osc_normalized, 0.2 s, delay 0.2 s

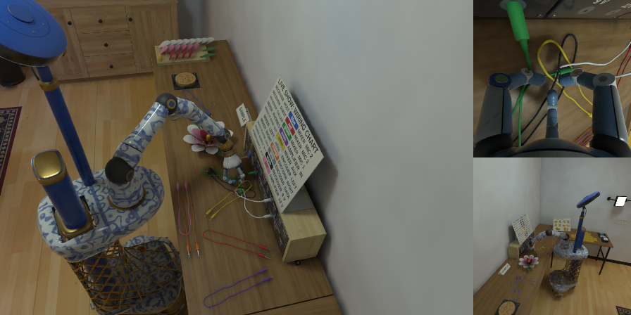R 582 -89 32, 6 -56 -83, -81 -51 28, 24, tips 0 -20 133, 17 10 133, -17 10 133. Base. Camera -65 -997 1430, 38 56 -74, 86 -52 5

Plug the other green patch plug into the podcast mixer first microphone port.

[0.000, 0.000, 0.000, 0.000, 0.000, 0.000, 0.78, 0.000, 0.015, -0.002, -0.013, -0.004, -0.002, 0.015, -0.005, -0.002, 0.000, 0.000, 0.000]
